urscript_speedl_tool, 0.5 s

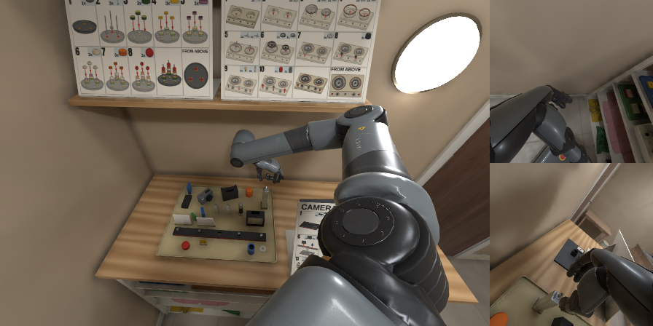R 98 573 540, -1 100 0, 100 1 -4, 40, tips 17 19 124, 26 75 125, 6 75 125, -13 40 67. L -358 929 -129, 41 60 69, 81 -59 3, 96, tips 17 13 122, 29 -106 123, 6 -107 125, -18 -107 121. Base. Head -40 42. Camera 1654, 0 67 74, 100 0 0

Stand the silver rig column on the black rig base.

speedl(in_tool([-0.004, -0.007, 0.109, -0.03, 0.02, 0.05]), a=5) # right
rq_move(148) # right
set_thumb([0.000, 0.000, 0.000]) # right
set_index([0.000, 0.000, 0.000]) # right
set_middle([0.000, 0.000, 0.000]) # right
set_ring([0.000, 0.000, 0.000]) # right
speedl(in_tool([0.000, 0.000, 0.000, 0.00, 0.00, 0.00]), a=5) # left
rq_move(0) # left
set_thumb([0.000, 0.000, 0.000]) # left
set_index([0.000, 0.000, 0.000]) # left
set_middle([0.000, 0.000, 0.000]) # left
set_ring([0.000, 0.000, 0.000]) # left
set_base([0.000, 0.000, 0.000])
set_head([0.00, 0.00])
